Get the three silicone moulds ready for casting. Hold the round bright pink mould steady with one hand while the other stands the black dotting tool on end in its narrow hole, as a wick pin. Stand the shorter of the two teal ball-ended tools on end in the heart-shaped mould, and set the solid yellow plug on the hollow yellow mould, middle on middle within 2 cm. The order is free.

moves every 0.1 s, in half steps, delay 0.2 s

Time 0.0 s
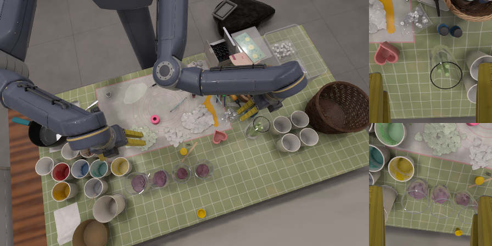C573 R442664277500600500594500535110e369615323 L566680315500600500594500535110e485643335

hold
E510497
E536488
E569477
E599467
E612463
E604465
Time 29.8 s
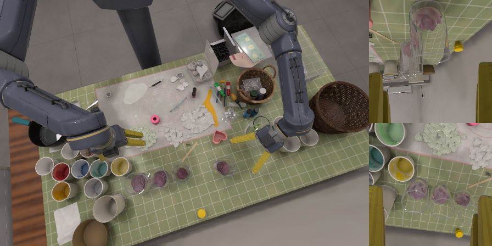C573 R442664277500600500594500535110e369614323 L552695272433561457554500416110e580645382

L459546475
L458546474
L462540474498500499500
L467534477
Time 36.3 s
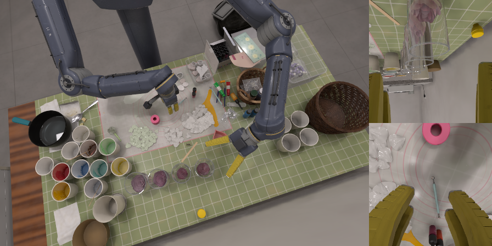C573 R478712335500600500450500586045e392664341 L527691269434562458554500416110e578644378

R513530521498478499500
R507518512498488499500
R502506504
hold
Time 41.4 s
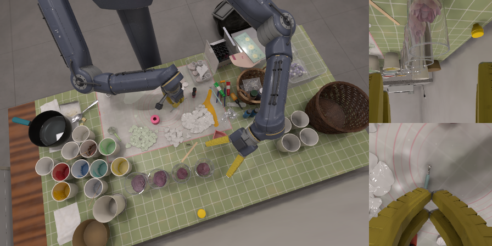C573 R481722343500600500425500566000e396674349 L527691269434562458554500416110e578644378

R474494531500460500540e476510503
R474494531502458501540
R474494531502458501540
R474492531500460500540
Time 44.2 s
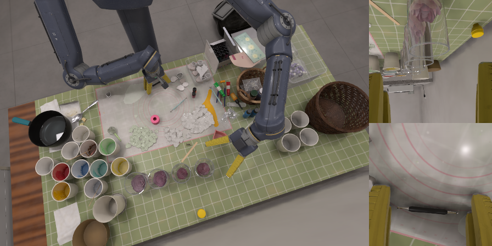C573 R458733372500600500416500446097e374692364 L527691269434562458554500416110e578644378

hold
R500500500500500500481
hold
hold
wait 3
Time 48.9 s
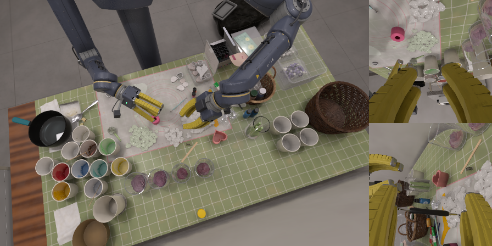C573 R467688315584529454467594499085e373712405 L496679306436576485522499403031e586632383

R503484485496520466500e543508554 L471492531503508495500
R502488487497518472500 L468494526501508496500
R501490491499512480500 L459504518
R501496496500506490500 L449516507501504498500
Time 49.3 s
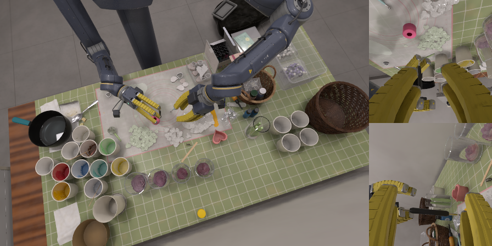C573 R467685312581508441490600501085e381714416 L490677313438578490516500401031e586631382

L445522499
L448518494
R500498500500500500500 L458512493
L467506495
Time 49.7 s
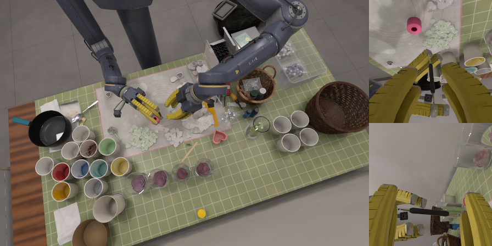C573 R467684311577501437500600500085e384714420 L480680315439579492513500401031e581633377

L479502498
L488498499
hold
hold
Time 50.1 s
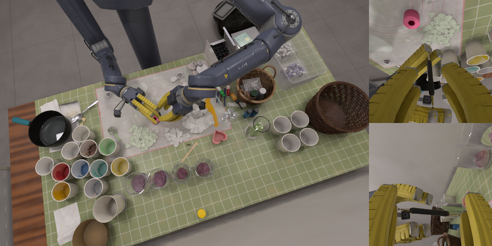C573 R467684311577500437500600500085e384714420 L473681314439579492513500401031e577636372

L500500500500500500469
hold
hold
hold
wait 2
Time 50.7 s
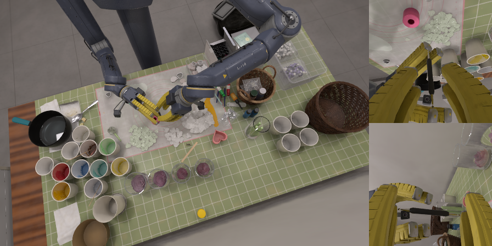C573 R467684311577501437500600500085e384714420 L473681314439579492513500401029e577636372

hold
hold
R502500501
hold
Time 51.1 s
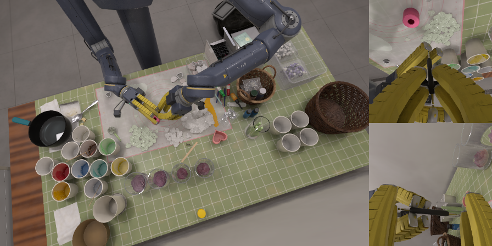C573 R467684311577501437500600501084e384714420 L473681314439579492513500401005e577636372

hold
R502498501498500499519 L498502499
hold
hold
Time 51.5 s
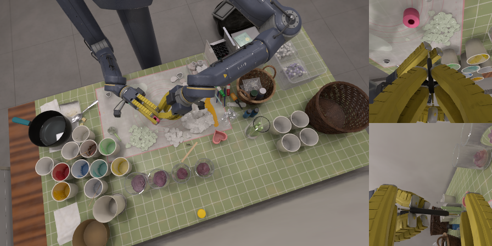C573 R467684311577501437500600500084e384714420 L473681314439579492513500401004e577635372

R502498501500500500500
hold
hold
hold
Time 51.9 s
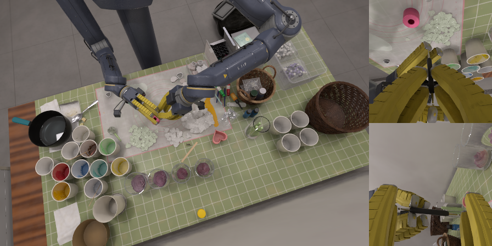C573 R467684311577500436500600500084e384714420 L473681314439579492513500401004e577635372

hold
hold
hold
R491500506
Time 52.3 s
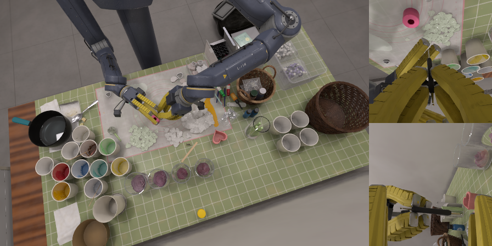C573 R467684311577500436500600500104e384714420 L473681314439579492513500401003e577636372

R478500519
R461502532
R450502541503500499500e459506542
R450508538510500500464e469504542
R463516526521500502500e491502530
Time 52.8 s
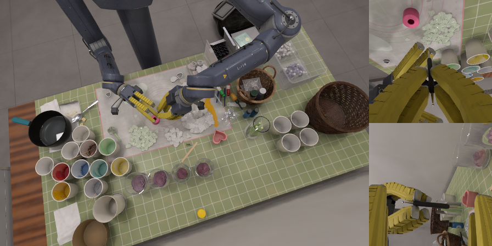C573 R463684314577500436500600500104e380715423 L473681314439579492513500401003e577636372

R477524513529498503500e508500513
R488528504535498505500e519500496
R492530502540500505500e520498485
R492532497542500507500e519498476
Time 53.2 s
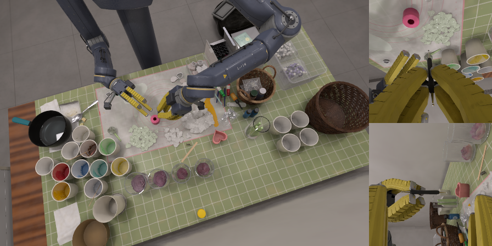C573 R455687320577509437499599513104e377715430 L473681314439579492513500401003e577636372

R491532499542500507500e512498472 L497512505
R491532499540498505500e506498466 L493532514
R493532500540498505500 L488558525
R493532500542498507500 L483578532
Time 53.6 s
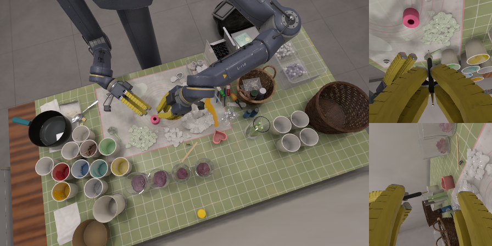C573 R453693320577529443496592540068e380715426 L473682314439579492513500401003e577636372

R493532500542500507500 L481586535
R493532500540500505500e493494454 L482580534
R493532503540498505500e493492454 L486562527
R494532501540498505500e489490449 L492536516
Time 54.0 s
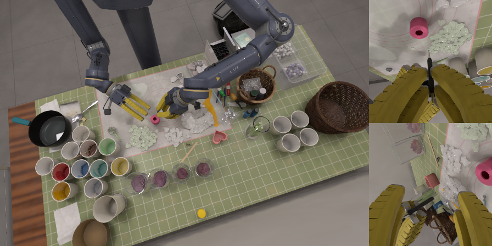C573 R452700320576546454493576564068e379714418 L469696320439579492513500401003e575644375

R494532501543498505500e486490447 L498516506
R494532501543498505500e484488445 L501504503
R494530501540498505500
R494530501540500505500
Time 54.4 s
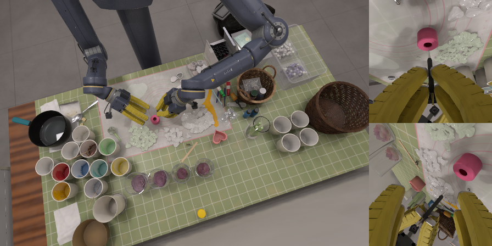C573 R451706321575559470490555583068e378713409 L467705324439579492513500401003e574650377

R496530502540500505500
R494532501540498505500e482482449
R494530501540498505500e485482451
R494528501538498504500e487482455
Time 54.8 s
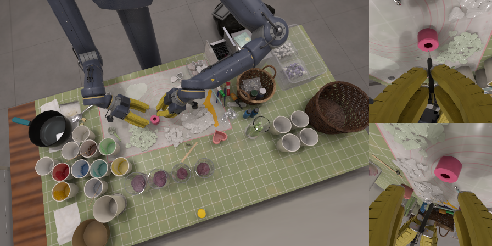C573 R450713321573568488489529595068e374710398 L468705324439579492513500401003e575650377

R497520501529500503500
R497512501518500502500
R499506502
hold
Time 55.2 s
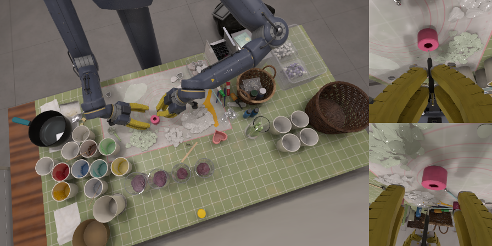C573 R449718321571570507487503599068e371707390 L468705324439579492513500401003e575650377

hold
hold
R507506500 L487502498
R515514503 L473506496
R525522505500498500500 L463510497499498497500
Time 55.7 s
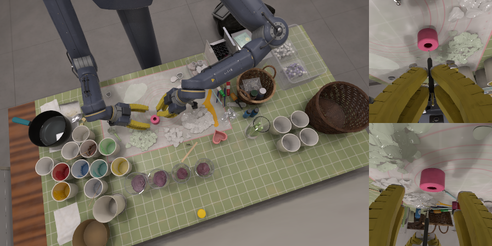C573 R448719321570571509487500599068e370706389 L468705324439579492513500401003e574650377

R530528506 L466514496
R533530505 L475518498
R531530504 L489520498
R524526504 L497514501500500500500
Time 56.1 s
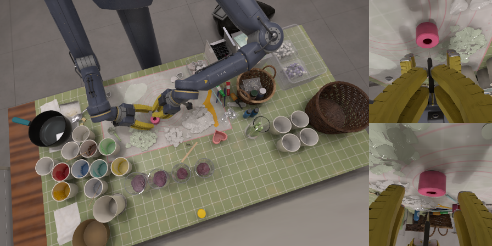C573 R453723322570571510486500599068e374707390 L461707323440579491514500401003e570652373

R518520502e524504511 L500506500
R511510502
R504504501
hold
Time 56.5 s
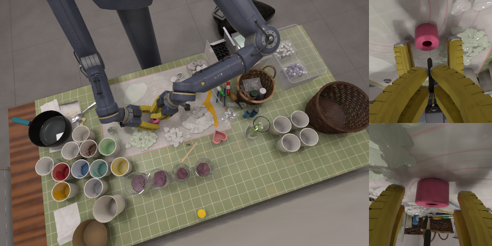C573 R458728323570571510486500599068e379707392 L460710323440579491514500401003e568654373

hold
R500500500500500500468
hold
hold
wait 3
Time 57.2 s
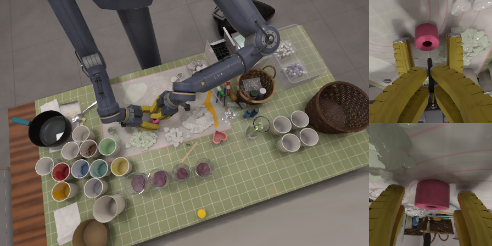C573 R459729323570571509486500599068e380708393 L460710323440580491514500401003e568654373

hold
hold
hold
R502500501500500500496
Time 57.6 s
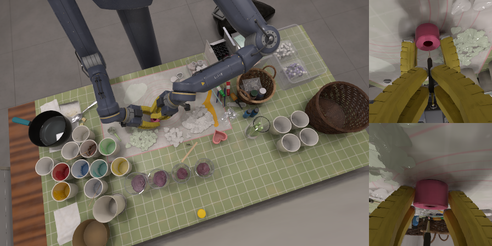C573 R459729323570571509486501599040e380708393 L460710323440580491514500401003e568654373

hold
hold
hold
hold
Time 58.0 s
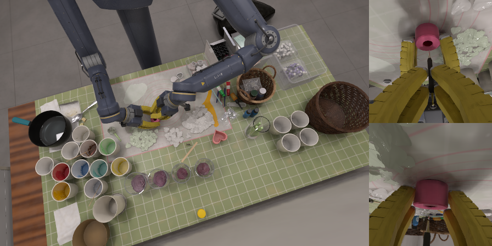C573 R459729323570571509486501599040e380708393 L460710323440580491514500401003e568654373

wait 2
L500504500
L502510501499500497500
L502518501
L501524503
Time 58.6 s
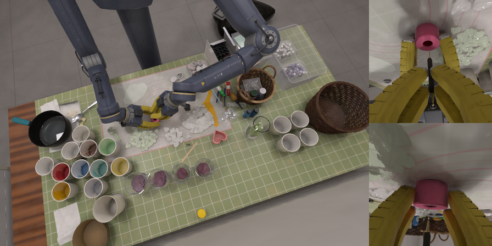C573 R459729323570571509486501599039e380708393 L460710323440580491514500401003e568654373

L499530502
L500528500
L501522498
L500516500
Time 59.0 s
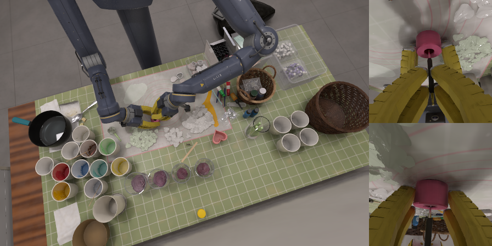C573 R459729323570571509486501599039e380708393 L460715323441580491514499401003e568656374

L500510500
L500504500
hold
L500500500
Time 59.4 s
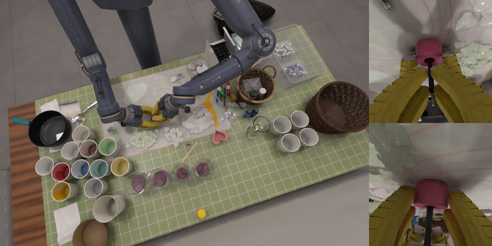C573 R459729323570571509486501599039e380708393 L460718323441580491514499401003e567658374

hold
hold
L500500500500502500514
L500500500500502500512
L500500500500500500500
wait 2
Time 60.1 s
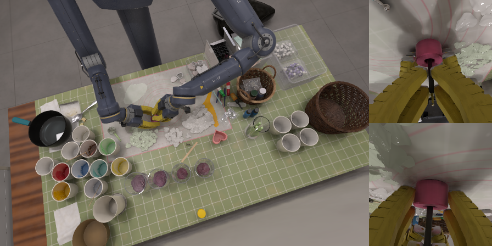C573 R459729323570571509486501599039e380708393 L460718323441580492513499401003e567658374

hold
L504496501
L513490502
L527480504
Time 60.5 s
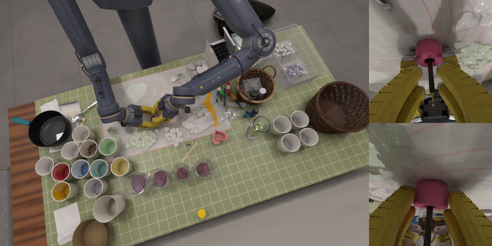C573 R459729323570571509486501599039e380708393 L460718323441580492513499401019e567658374

L537470506
L546454507
L550442505
L557432502501500498511
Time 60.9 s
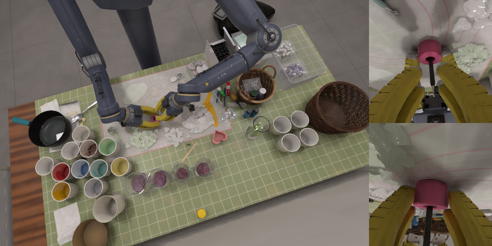C573 R459729323570571509486501599039e380708393 L466713324441580491513499401019e571655376

L565432501502498497500
L574432497502498497500
L582434493502498494500
R501500498502500501528 L586436488503496492500
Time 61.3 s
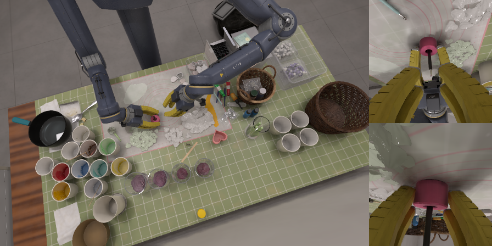C573 R459729323570571509486501599039e380708393 L478700325442581491515499401028e580644381

L587442482503496492500
L589446476502496494500
L590448471502496494500
L591448470503496492500
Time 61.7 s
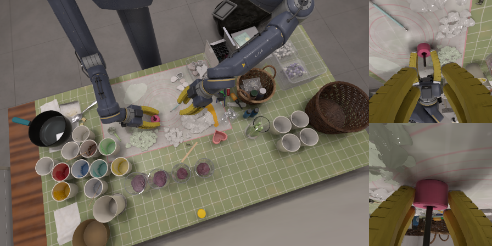C573 R459729323570571510486500599039e380707392 L496687322447584490517500402031e588632387

L591450470503498492500
L587452472503496492500
L580456475503496492500
R493498500 L560466480502498494500
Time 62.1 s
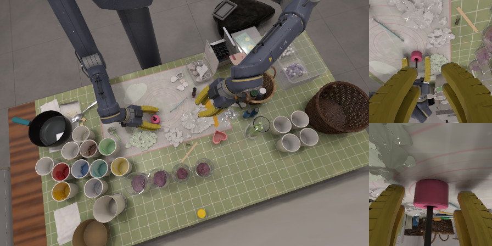C573 R459729323570571510486500599068e380707392 L515677316451586490520500402031e593624392

R484490499 L535480488
R469478496 L515492496
R457466492
R444452493e448492484 L501500498
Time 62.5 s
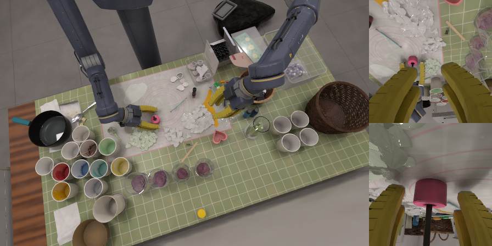C573 R457728323570571510486500599068e379707392 L525671313453588490521500402031e594620394

R435440497e437488479
R439436512497494505462e432484475
R458444537494488513500
R484454566491482520500
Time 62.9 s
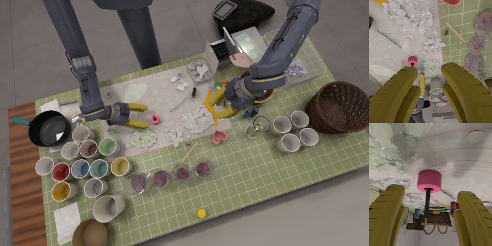C573 R445717322569571509487500599068e369706389 L526670312454588490521500402031e594619394

R501464588490478525500e456480475
R518474587488474528500e480478462
R541488574489474531500e509474448
R564500551489474531500e542470434
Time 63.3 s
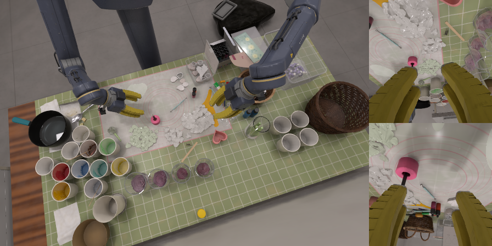C573 R442708336557582511474505597059e357703384 L525670312454588490521500402031e594619394

R584512533489474531500e575470432
R596520519487474530500e599468437
R600522513487474530500e609466443
R598526509487476530500e606456444
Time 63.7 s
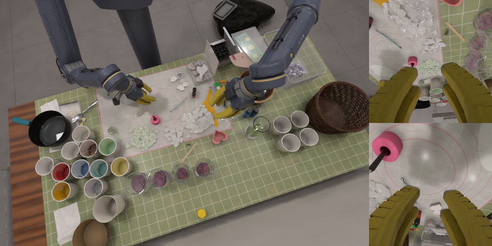C573 R456709345536593511457506590031e364697373 L525670312454588490521500402031e594619394

R595534499485476529500e605450448
R586542491485476529500e605460470
R579546486488478525500e606468490
R563538490489484519500e582472493
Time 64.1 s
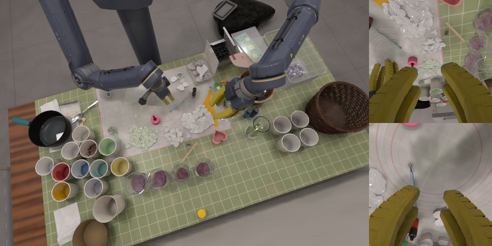C573 R475715346513599506440503580031e386689362 L526671312454588490521500402031e594619394

R537524491492490512500e546476490
R515510496e516486491
R506504499498498499500
hold
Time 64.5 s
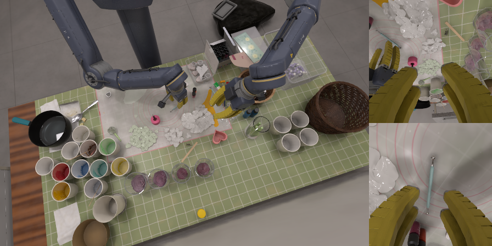C573 R486722344499600501432499573031e403682359 L526671312454588490521500402031e594619394

R500500500
hold
R500506500500500500483
R499516502
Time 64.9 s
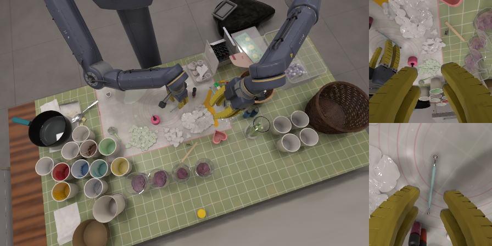C573 R486722344500600500432500573031e404682359 L526671312454588490521500402031e594619394

R499526502
R499532502
R500536500
R499534502
